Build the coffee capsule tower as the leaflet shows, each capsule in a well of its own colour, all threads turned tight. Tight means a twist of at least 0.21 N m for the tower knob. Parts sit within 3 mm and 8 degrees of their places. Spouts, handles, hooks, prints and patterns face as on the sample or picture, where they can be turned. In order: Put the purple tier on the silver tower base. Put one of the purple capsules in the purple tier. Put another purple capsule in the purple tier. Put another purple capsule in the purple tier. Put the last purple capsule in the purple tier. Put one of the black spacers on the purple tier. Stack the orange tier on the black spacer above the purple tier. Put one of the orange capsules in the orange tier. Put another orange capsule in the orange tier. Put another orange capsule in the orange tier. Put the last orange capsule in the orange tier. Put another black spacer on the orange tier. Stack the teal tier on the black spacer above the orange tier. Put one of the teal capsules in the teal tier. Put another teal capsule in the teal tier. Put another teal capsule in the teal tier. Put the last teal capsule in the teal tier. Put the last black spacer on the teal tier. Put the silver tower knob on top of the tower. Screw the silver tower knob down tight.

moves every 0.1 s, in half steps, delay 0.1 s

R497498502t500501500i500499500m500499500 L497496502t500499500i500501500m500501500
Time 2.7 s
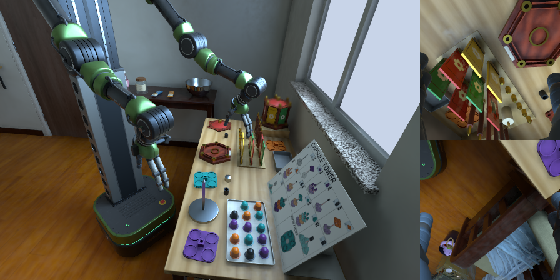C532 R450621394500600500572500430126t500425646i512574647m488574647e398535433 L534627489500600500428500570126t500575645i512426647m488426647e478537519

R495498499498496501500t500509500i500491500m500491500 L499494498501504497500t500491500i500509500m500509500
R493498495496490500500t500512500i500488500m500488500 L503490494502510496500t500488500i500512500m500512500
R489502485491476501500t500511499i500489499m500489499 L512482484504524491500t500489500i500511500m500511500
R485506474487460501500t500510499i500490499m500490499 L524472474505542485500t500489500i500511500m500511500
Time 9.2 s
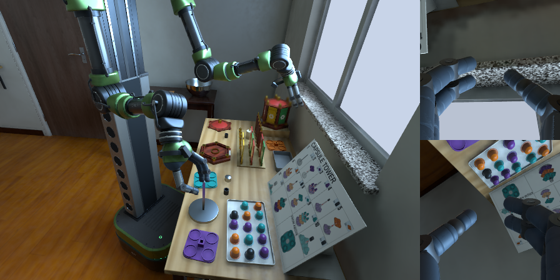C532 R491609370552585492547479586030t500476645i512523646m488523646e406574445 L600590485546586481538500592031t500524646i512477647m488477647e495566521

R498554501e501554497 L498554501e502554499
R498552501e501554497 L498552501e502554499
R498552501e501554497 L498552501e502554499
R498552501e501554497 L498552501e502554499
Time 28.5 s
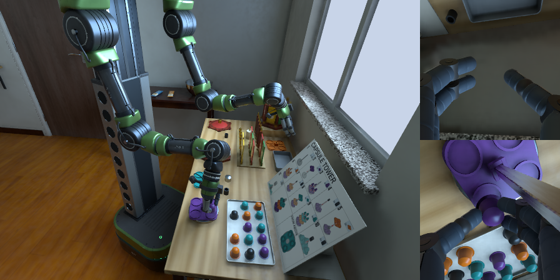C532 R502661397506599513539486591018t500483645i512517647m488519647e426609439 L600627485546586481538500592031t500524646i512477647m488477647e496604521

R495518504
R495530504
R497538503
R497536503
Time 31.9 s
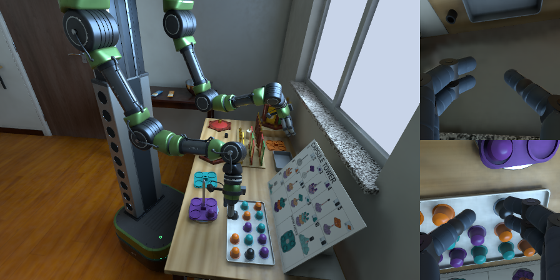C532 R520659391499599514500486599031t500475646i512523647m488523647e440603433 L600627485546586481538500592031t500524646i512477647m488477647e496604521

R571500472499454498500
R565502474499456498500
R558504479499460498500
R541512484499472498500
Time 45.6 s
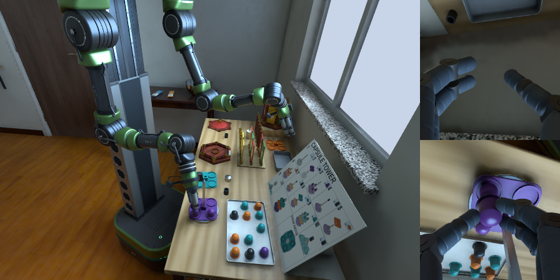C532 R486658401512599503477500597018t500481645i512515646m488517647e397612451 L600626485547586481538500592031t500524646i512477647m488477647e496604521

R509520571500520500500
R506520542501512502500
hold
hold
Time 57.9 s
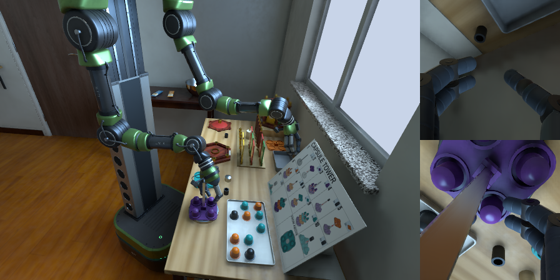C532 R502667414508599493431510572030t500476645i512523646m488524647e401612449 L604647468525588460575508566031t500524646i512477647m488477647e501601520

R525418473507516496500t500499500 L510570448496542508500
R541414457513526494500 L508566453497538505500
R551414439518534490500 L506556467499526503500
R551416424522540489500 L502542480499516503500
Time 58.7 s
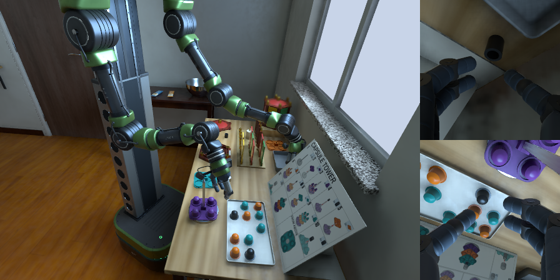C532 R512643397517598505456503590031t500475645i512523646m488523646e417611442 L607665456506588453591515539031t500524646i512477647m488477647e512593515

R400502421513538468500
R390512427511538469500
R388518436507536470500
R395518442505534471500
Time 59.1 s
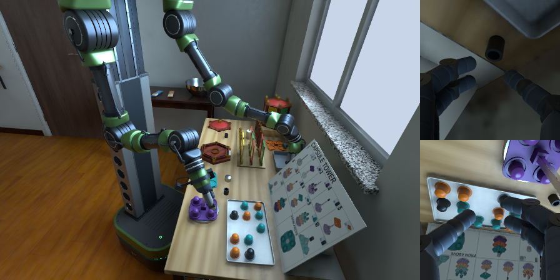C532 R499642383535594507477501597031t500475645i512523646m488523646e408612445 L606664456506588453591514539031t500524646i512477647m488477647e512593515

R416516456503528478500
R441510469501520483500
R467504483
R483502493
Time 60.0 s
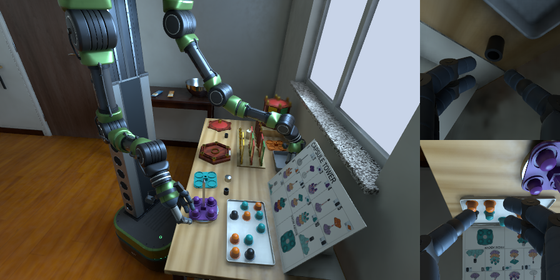C532 R483644373550587502496500600031t500475645i512523646m488523646e398612454 L606665456506588453591514539031t500524646i512477647m488477647e512593515

L499536504
L499544504
L499542504
L497534503
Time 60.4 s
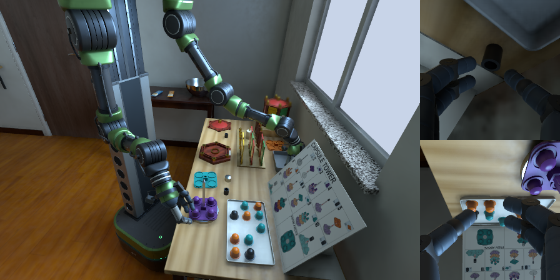C532 R483644374550587502496500600031t500475645i512523646m488523646e398612454 L606669456506588453591514539031t500524646i512477647m488477647e514592514

L498520501
L498508501501500497500
hold
hold
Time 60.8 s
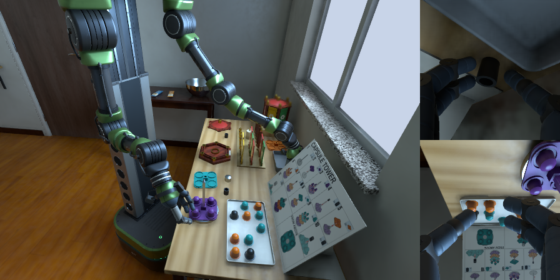C532 R483644374550587502496500600031t500475645i512523646m488523646e398612454 L607674457506588453591514539031t500524646i512477647m488477647e516590513

L496498501500500500500
hold
Lt500495500i500505500m500505500
hold
Lt500495500i500505500m500505500
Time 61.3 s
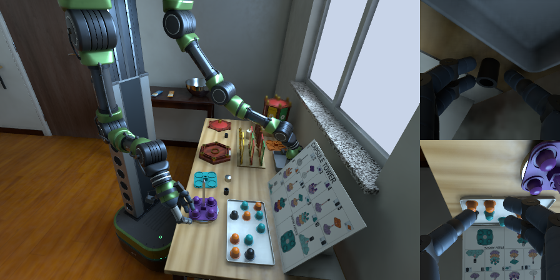C532 R483644374550587502496500600031t500475645i512523646m488523646e398612454 L606674457507588454591514539029t500524646i512477647m488477647e515590513

Lt500495500i500505500m500505500
Lt500495500i500505500m500505500
Lt500495500i500505500m500505500
Lt500500499i500506500m500500499
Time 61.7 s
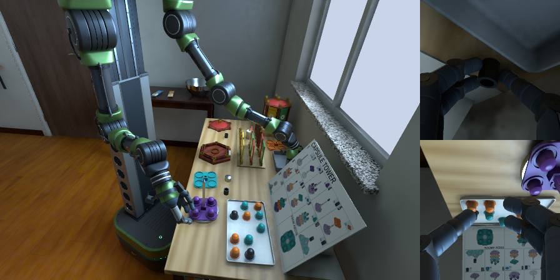C532 R483644374550587502496500600031t500475645i512523646m488523646e398612454 L606674457507588454591514539017t500518646i512484647m488483647e515590513

Lt500496499i500502499m500503499
Lt500494497i500503498m500505498
Lt500494498i500502498
L500492500t500496499m500504499
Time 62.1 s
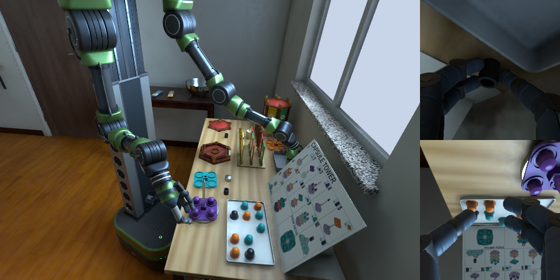C532 R483644374550587502496500600031t500475645i512523646m488523646e398612454 L606674457507588454591514539016t500517646i512485647m488483647e515590513

L500480500
L491462503500502500500
L473444509500508500500
L446432514500516500500
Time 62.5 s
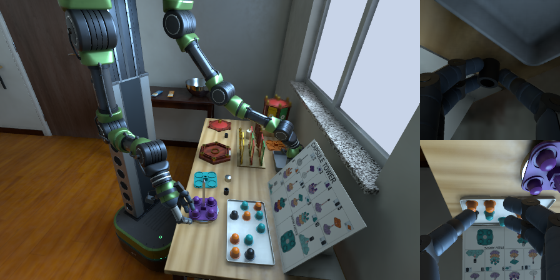C532 R483644374550587502496500600031t500475645i512523646m488523646e398612454 L606672457507588454591514539016t500517646i512485646m488484647e514591514

L415428515500526500500t500495498
L391430513500534500500i500503499
L379434502500540500500t500494498m500504499
L374438489498542501500i500504499
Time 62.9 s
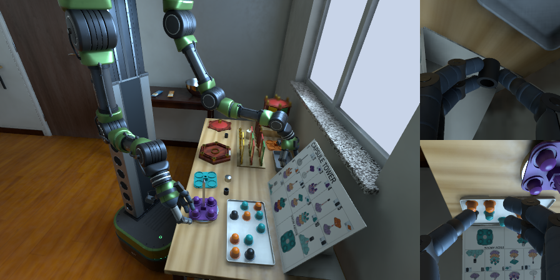C532 R483644374550587502496500600031t500475645i512523646m488523646e398612454 L595661459501589454595513528015t500517645i512485646m488484647e501601520

L375442472499542503500
L377446458499542503500
L378450443501540502500
L382454436500540500500
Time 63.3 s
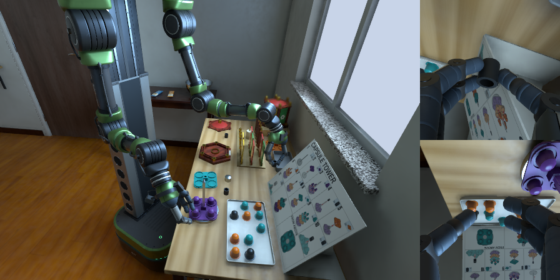C532 R483644374550587502496500600031t500475645i512523646m488523646e398612454 L575651455491588454599514506015t500516645i512485647m488483647e489607525

L385456431500538500500
L384458429498538501500
L384458429499536503500
L384460429499536503500
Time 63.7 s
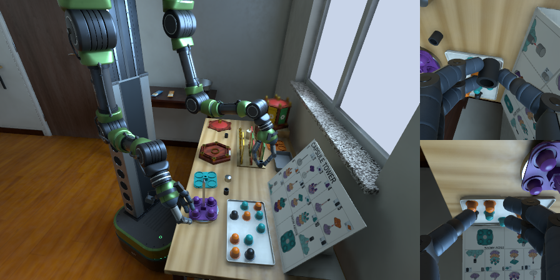C532 R483644374550587502496500600031t500475645i512523646m488523646e398612454 L555644444481589458598513484015t500516645i512485647m488483647e483608524

L386458428499538503500
L386460428500538500500
L387458426500538500500
L385460426498536501500
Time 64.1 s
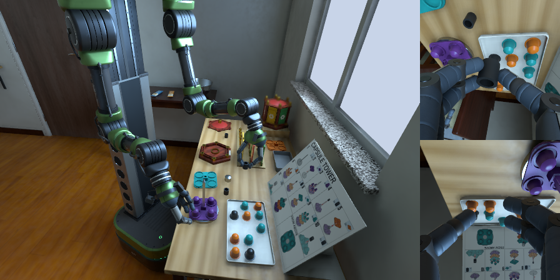C532 R483644373550587502496500600031t500475645i512523646m488523646e398612454 L536638432472589463592514464015t500516645i512485647m488483647e480608522

L385460426499536503500
L386462428499536503500
L386462428501536502500
L388466429500536500500
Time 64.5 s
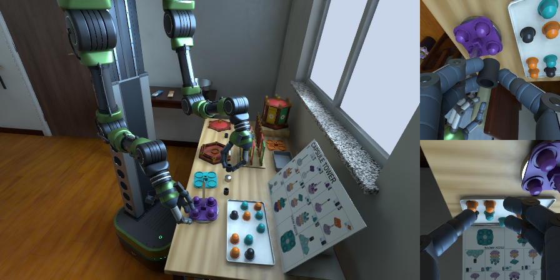C532 R483644373550587502496500600031t500475645i512523646m488523646e398612454 L518631420465588469583514446015t500516645i512485647m488483647e478607516

L393470432498534501500
L410482445498528501500
L437496462498520501500
L463506478
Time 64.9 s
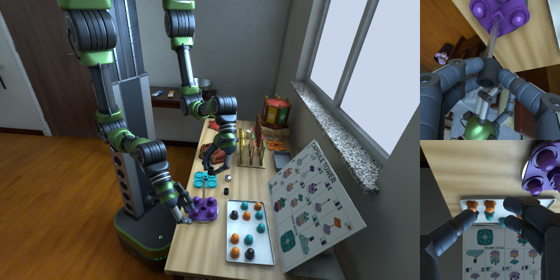C532 R483645373550587502496500600031t500475645i512523646m488523646e398612454 L500627409460588476571514431015t500516645i512485647m488483647e477605508

L482506491498506501500
hold
hold
hold
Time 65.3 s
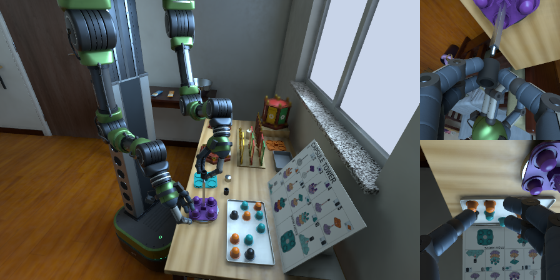C532 R483645373550587502496500600031t500475645i512523646m488523646e398612454 L495627406458588478567514427015t500516645i512485647m488483647e476604506

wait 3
L501496504
hold
L501498504
hold
Lt500495499m500505498
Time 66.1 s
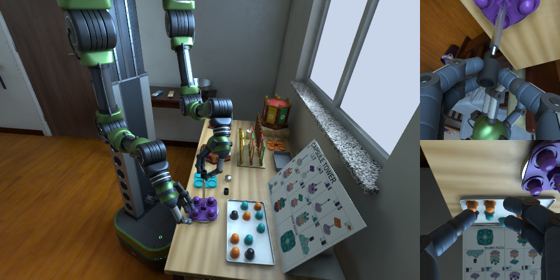C532 R483645373550587502496500600031t500475645i512523646m488523646e398612454 L496627406458588478567514427015t500516645i512485647m488483647e476604507

hold
hold
L499506504
L499516504
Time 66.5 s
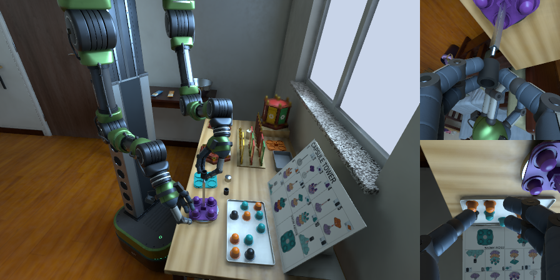C532 R483645373550587502496500600031t500475645i512523646m488523646e398612454 L496628406458588478567514427015t500517646i512485647m488484647e476604507

L499524504
L501528502500500500500
L501530502
L499532503
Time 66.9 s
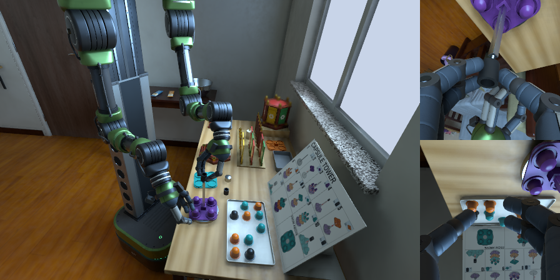C532 R483645373550587502496500600031t500475645i512523646m488523646e398612454 L496631406458588478567514427015t500517646i512485647m488484646e476605508

L499540503
L499550503
L499566503
L499580503
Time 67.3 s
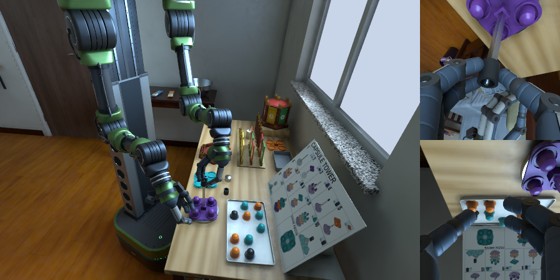C532 R483645373550587502496500600031t500475645i512523646m488523646e398612454 L496639406458588478567514427015t500517646i512485646m488484647e475605509

L499592503
L499596503
L499592503
L499584503
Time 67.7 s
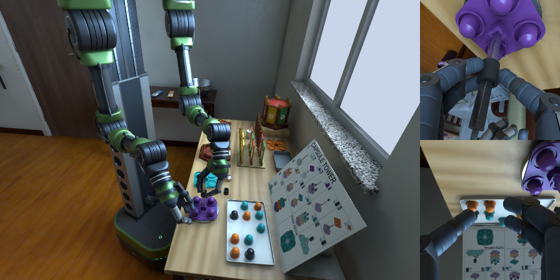C532 R483645373550587502496500600031t500475645i512523646m488523646e398612454 L496654406458588478567514427015t500517646i512485646m488484647e474606511

L499566503
L499546503
L499524503
hold
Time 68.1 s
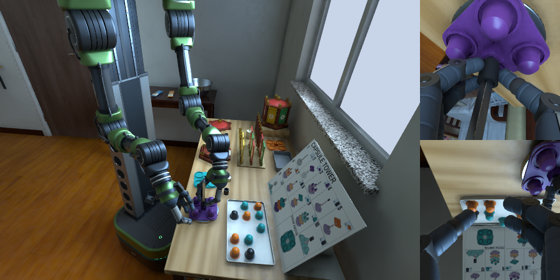C532 R483645373550587502496500600031t500475645i512523646m488523646e398612454 L496664406458588478567514427015t500517646i512485646m488484647e474606511

hold
hold
hold
R491494503501502502500 Lt500497499i500502500m500502500
R480486504500504506500 Lt500499500i500501500m500501500
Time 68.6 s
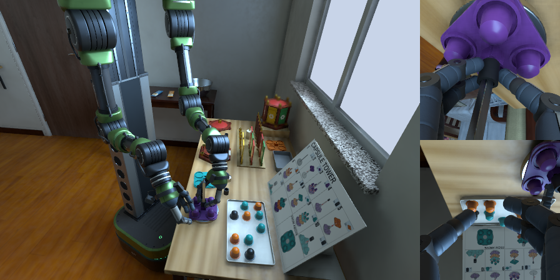C532 R483645373550587502496500600031t500475645i512523646m488523646e398612454 L496665406458588478567514427015t500517646i512485646m488484647e474606511

R460474507501508515500 Lt500502500i500499500m500499500
R442462511501512521500 Lt500503500i500497500m500497500
R422450513501516527500 Lt500504500i500496500m500496500
R408444514500518532500 Lt500507500i500493500m500494500
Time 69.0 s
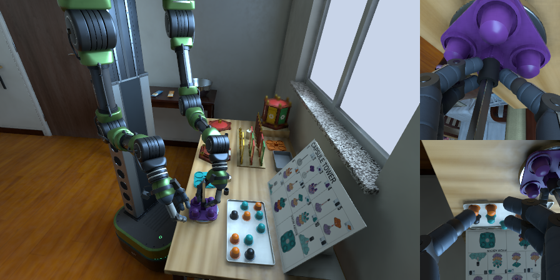C532 R477641374544590500500500600031t500475645i512523646m488523646e397612455 L496665406458588478567514427019t500519646i512483647m488482647e474606511

R408444514502518533500 Lt500505500
R416448513502516531500 L501498502
R436460510504512524500 L501488502
R456472508501508516500 L501474504
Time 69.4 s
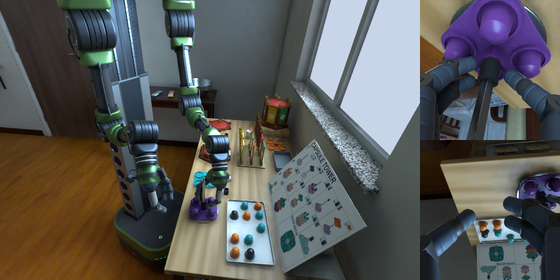C532 R463633376528596497509500600031t500475645i512523646m488523646e396612456 L495665406458588478567514427031t500525646i512477647m488477647e474606511

R474484504501506510500 L511460513500496500500
L523452526500494500500
L542452545503488501500
R499496503 L560454562503484501500
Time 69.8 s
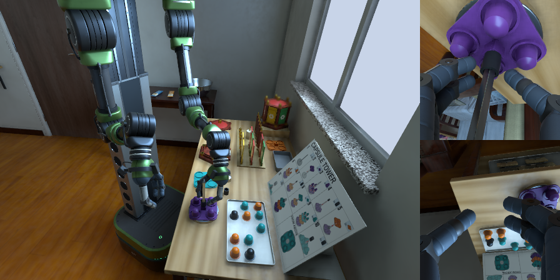C532 R457630376521598497513500599031t500475645i512523646m488523646e397612455 L497660408459588478568514428031t500525646i512477647m488476647e474607512

L574458579503480501500
L587460591503478501500
L591462597503478501500
L594464600502476499500
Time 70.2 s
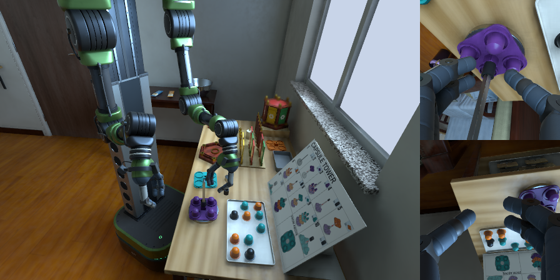C532 R457629376520598497514500599031t500475645i512523646m488523646e397612455 L508653419460588474575515436031t500525646i512477647m488476647e475609519

L594466600502476499500
L596464601502476499500
L596466599503476501500
L596466599503474501500
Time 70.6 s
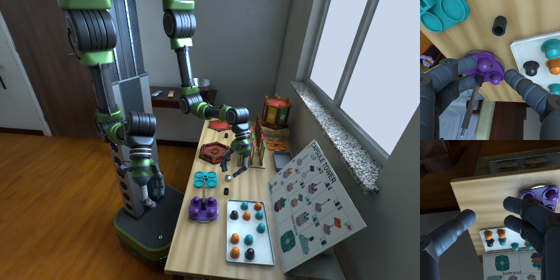C532 R457629377521598497514500599031t500475645i512523646m488523646e397612455 L524647435464588470583516447031t500525646i512477647m488476647e475610526

L596468599503474501500
L594468602503476501500
L596468601503476501500
L596470599503476501500
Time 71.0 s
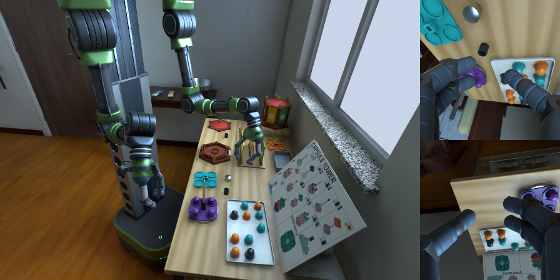C532 R457629377520598497514500599031t500475645i512523646m488523646e397612455 L540642451468588466590517460031t500525646i512477647m488476647e477610530

L596472599503476501500
L596474599504474501500
L596478601504474501500
L595482603503474501500
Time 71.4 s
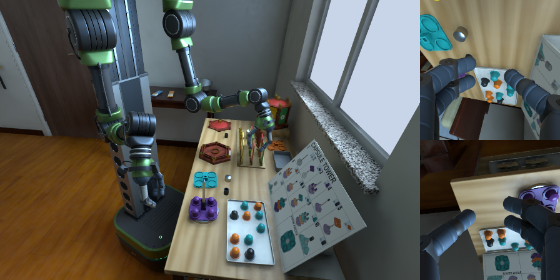C532 R457629377520598497514500599031t500475645i512523646m488523646e397612455 L557637467472588462594519473031t500525646i512477647m488476647e482609531

L595490603502476499500
L593498604502476499500
L592508607502474499500
L588516608502474499500
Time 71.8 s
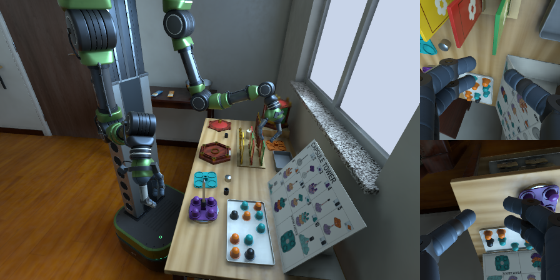C532 R457629377520598497514500599031t500475645i512523646m488523646e397612455 L573635484477589460597519487031t500525646i512477647m488476647e489608533

L582528608502474499500
L578538609502474499500
L572550609502474499500
L565558609501474497500
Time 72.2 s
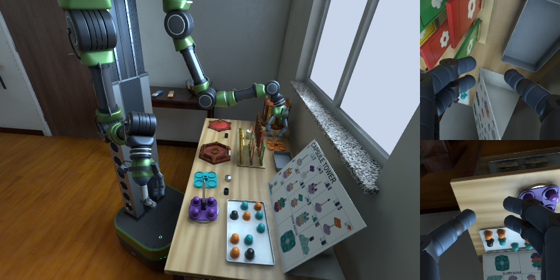C532 R457629377520598497514500599031t500475645i512523646m488523646e397612455 L587640501483589457598520501031t500525646i512477647m488476647e496606537

L558566607501476497500
L554568606501476497500
R498500501 L548570600501478497500
L539568588501480497500
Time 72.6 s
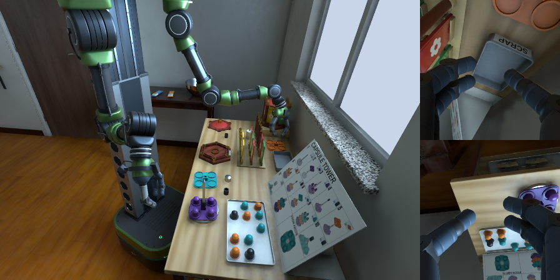C532 R457629377520598497514500599031t500475645i512523646m488523646e397612455 L598650519489589455597520515031t500525646i512477647m488476647e501604541

L527558563501484497500
L512546538
L506526517
hold
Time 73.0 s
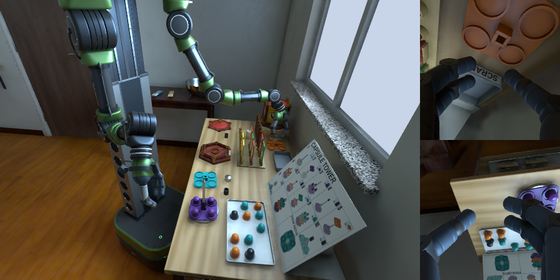C532 R457629377520598497514500599031t500475645i512523646m488523646e397612455 L604660531494589454595519524031t500525646i512477647m488476647e504602545

L499502503
hold
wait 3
R497500499 L497496497
hold
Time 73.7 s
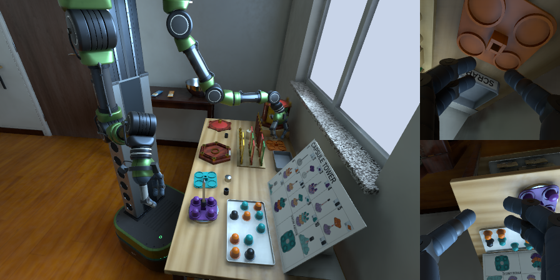C532 R457629377520598497514500599031t500475645i512523646m488523646e397612455 L604662532494589455595518525031t500525646i512477647m488476647e504602545

hold
hold
hold
L496510501
L497524503
